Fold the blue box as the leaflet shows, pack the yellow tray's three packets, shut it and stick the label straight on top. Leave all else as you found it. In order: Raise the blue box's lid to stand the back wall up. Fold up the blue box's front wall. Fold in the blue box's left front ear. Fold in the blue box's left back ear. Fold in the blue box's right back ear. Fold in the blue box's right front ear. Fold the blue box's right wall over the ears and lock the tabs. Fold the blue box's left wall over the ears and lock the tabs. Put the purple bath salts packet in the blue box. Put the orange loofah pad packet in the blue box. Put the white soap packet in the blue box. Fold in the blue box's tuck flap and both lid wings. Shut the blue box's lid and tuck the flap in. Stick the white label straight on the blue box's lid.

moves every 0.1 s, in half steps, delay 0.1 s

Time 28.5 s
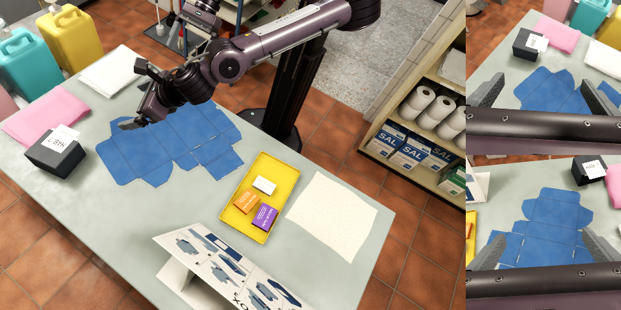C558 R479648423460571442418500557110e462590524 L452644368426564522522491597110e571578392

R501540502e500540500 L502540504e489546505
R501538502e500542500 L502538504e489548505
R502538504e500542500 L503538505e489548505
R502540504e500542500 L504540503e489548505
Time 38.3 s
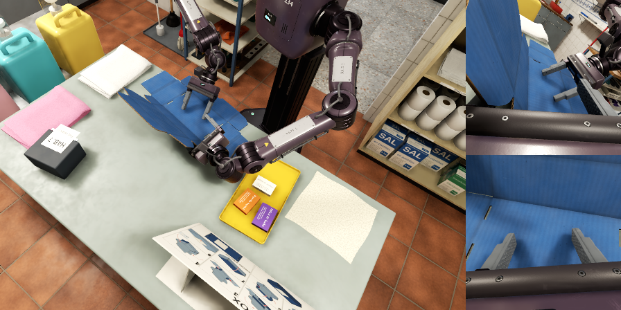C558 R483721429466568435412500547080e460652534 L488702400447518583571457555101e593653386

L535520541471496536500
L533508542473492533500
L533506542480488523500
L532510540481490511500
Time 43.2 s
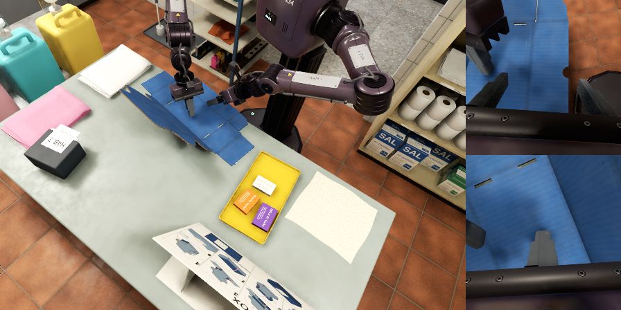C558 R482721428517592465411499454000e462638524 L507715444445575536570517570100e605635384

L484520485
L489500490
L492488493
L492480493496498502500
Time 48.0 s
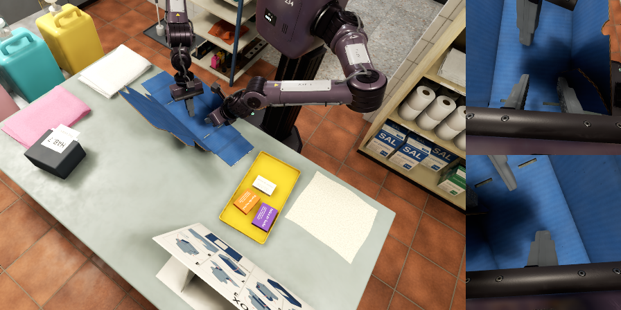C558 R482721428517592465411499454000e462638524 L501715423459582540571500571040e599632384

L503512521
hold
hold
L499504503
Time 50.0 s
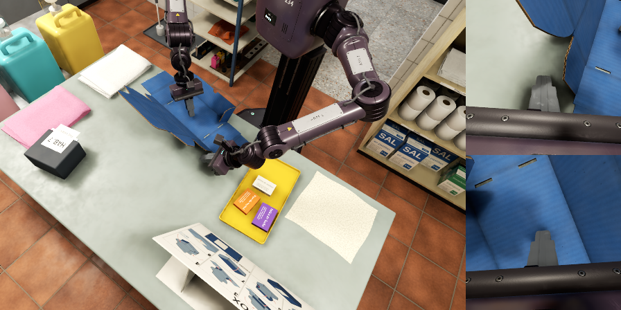C558 R482721428517592466411499454000e462638524 L494717379433567532543500590000e607639384

L534490548
L541498549
L536502554
L523502558
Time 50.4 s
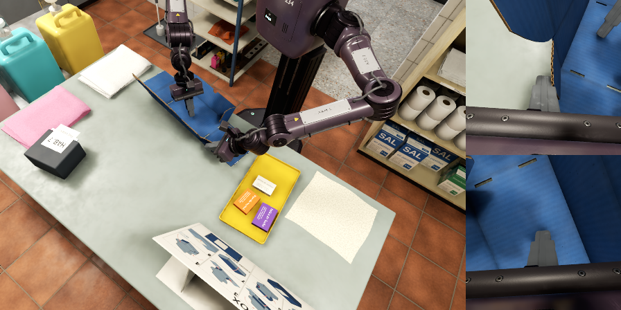C558 R482721428517592465411499454000e462638524 L499715390432567531542500591000e615639385

L509500557
L489494552
L469486541
L453484531
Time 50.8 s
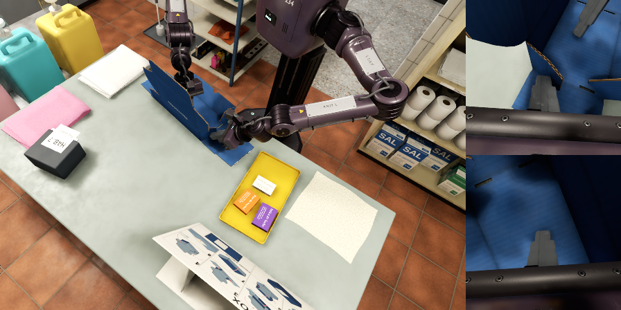C558 R482721428517592465411499454000e462638524 L502715402433567531542500591000e619639385

L447490523
L443504520
L447522518
L456530514
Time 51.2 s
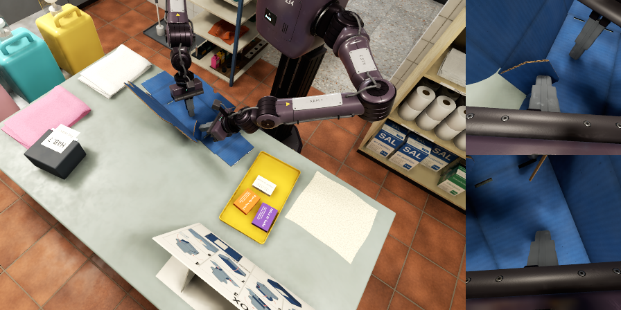C558 R482721428517592465411499454000e462638524 L491713407433567532542500591000e608639384

L467532509e456508501
L482520504
L495512504
L497508504500500500500
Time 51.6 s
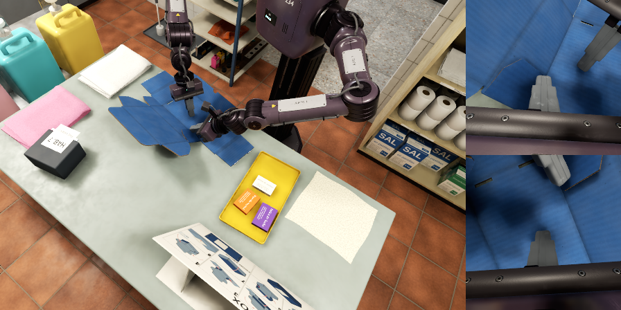C558 R482721428517592465411499454000e462638524 L484718409433567531542500591000e600641384

hold
L503500501
L520474482
L540448454499500498510
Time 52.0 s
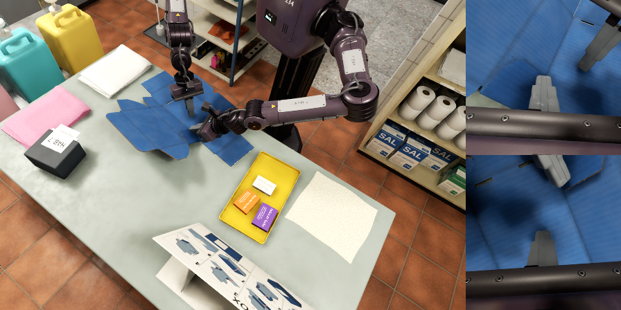C558 R482721428517592465411499454000e462638524 L484718409432567531542500591000e600641384

L552442438498502496507
L556454440496506491529
L552460473485512478500
L548462513474518464540
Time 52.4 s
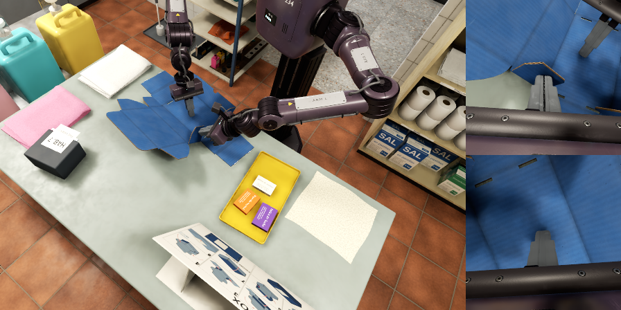C558 R482721428517592465411499454000e462638524 L494707398435569531544501590008e611636384

L539466530468520455540
L531474532467522454540e416426515
L515484528467522454540e395424525
L499492525468520455540e377432538
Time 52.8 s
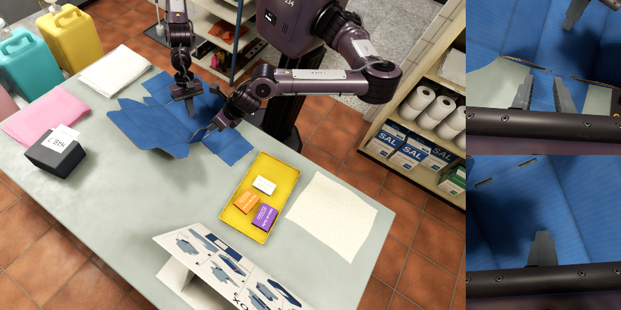C558 R482721428517592465411499454000e462638524 L503700402463590522557504582035e602622386

L490498525471520456540
L486500522472518460540
L489500514482512475538
hold
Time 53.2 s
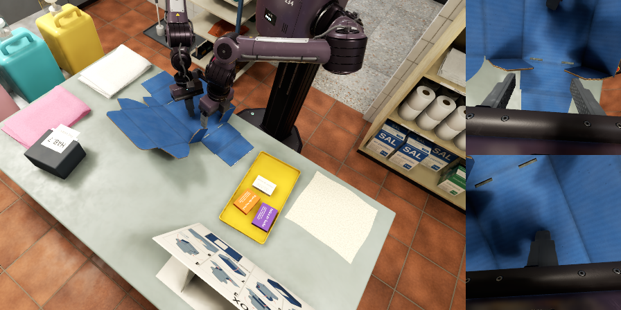C558 R482721428517592465411499454000e462638524 L502699408496600503570501572086e576610396

hold
hold
hold
hold
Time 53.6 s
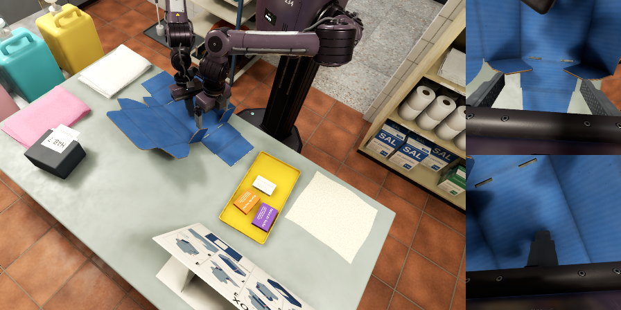C558 R482721428517592465411499454000e462638524 L502699408500600500571500571110e572609398

L500502500
L501502502
hold
hold
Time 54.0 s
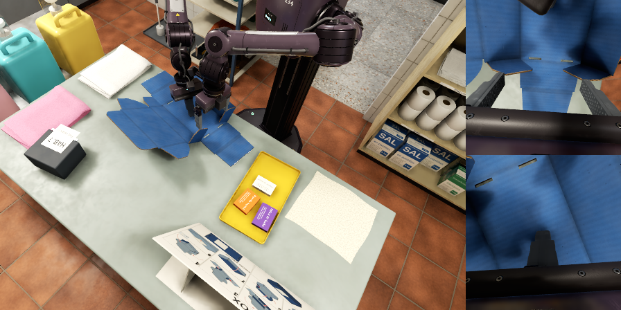C558 R482721428517592465411499454000e462638524 L502699408500600500571500571110e573609398

hold
L494512492505500496500
L490524487509500491500
L491522491509498491500
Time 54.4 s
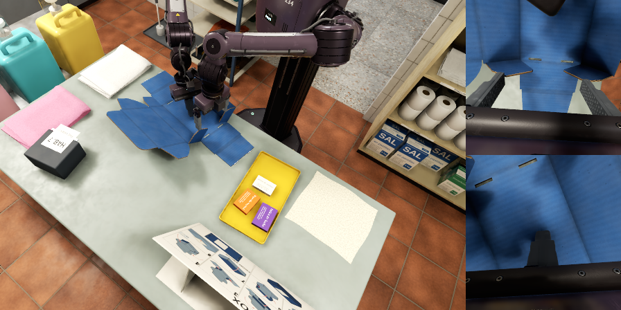C558 R482721428517592465411499454000e462638524 L501701408502600502571497571110e571610399

L499516498506498493500
L510510506
L520510515499502498500
L525512519498502501500
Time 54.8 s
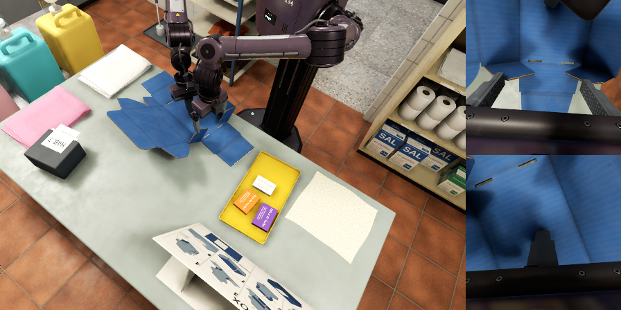C558 R482721428517592465411499454000e462638524 L501702408504600504570494571110e568612399

L522516518499500503486
L514518511497500504500
L509520505495500504466
L504518500498500501500
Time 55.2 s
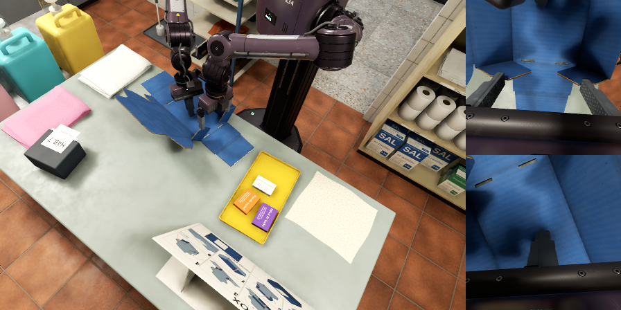C558 R482721428517592465411499454000e462638524 L504703411499600500571500571109e573611397

L502520499499500498460
L502520499498500501461
L502520499498500501460
L501522497499500503469
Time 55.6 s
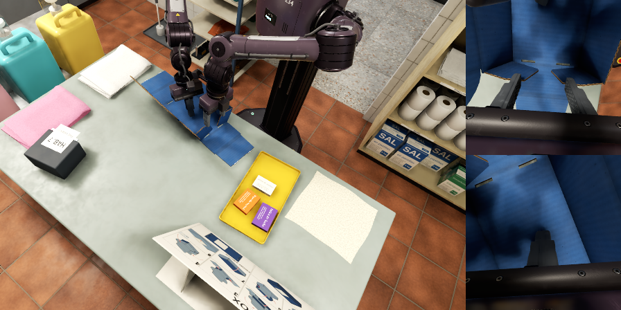C558 R482721428517592465411499454000e462638524 L504705411498600498571502571056e573612397

L499524498495500504473
L497526499492500506500
L498526501491500509500
L496528502494500507500
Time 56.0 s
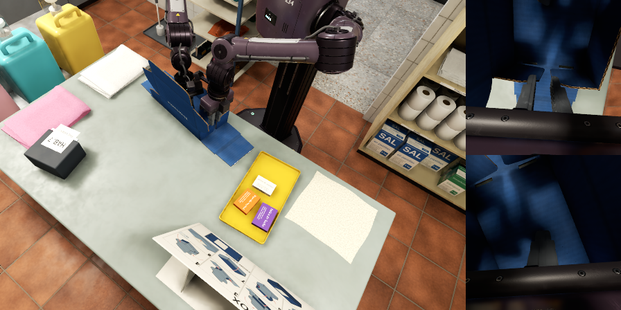C558 R482721428517592465411499454000e462638524 L503707411494600493570509570020e574613396

L497528504
hold
hold
hold
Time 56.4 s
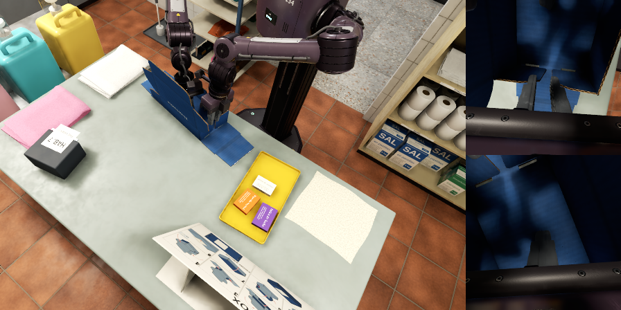C558 R482721428517592465411499454000e462638523 L503707411491599491570513570019e574613396

L504528498
R502526508505502497500
R505492515504506494500
R504458527504514489500
R489448534499530474500e488494559
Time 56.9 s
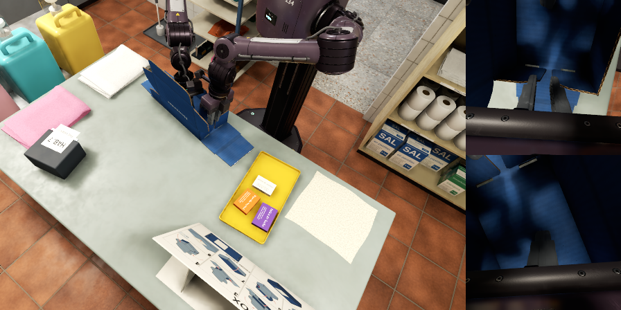C558 R482721430518592466410501456000e462638525 L502707411491599492570513570018e574613396

R471470542496546460500e483514586
R461488545496554453500
R461492543497554453500
R459496544497554453500
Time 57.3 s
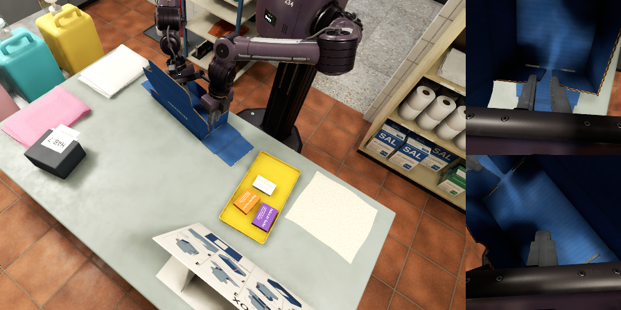C558 R477713438529585457404525485000e459641542 L502707411491599491570513570019e575613396

R456496543498554454500
R447498547497554455500
R441502552497552455500e522522585
R429508560497550455500e522514576
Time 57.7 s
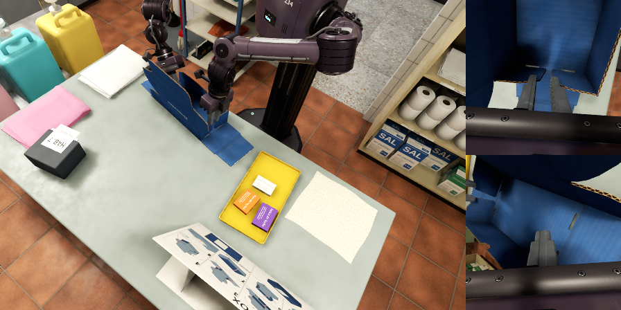C558 R467712449536572441421557521000e460648562 L502707412491599491570513570019e575613396

R420510555496546460500
R415512520498534472500
R414510477499520483500
R423508441500510491500
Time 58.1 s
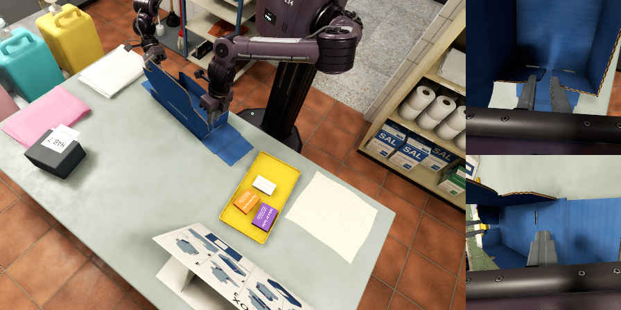C558 R449714459533560427452577542000e464651573 L502707412491599491570513570019e574613395

R438506425
R487502440
R537500465
R556498502e507500534
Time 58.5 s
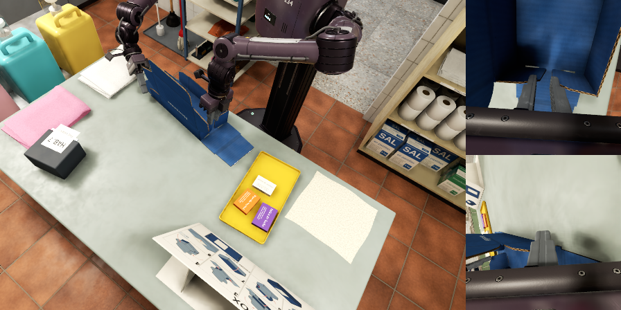C558 R438715446533559426457579544000e461654557 L502708412491599492570512570019e575613395

R557494526e509492551
R561496522
R564498505
R563500488
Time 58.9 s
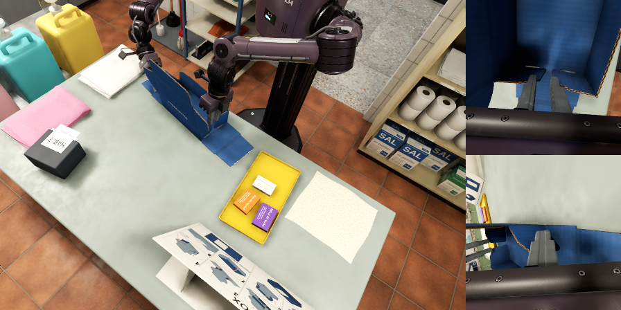C558 R450714449532559426457579544000e462653566 L502708412491599491570513570019e574613395

R559500470
R547502454
R533504443
R515506442
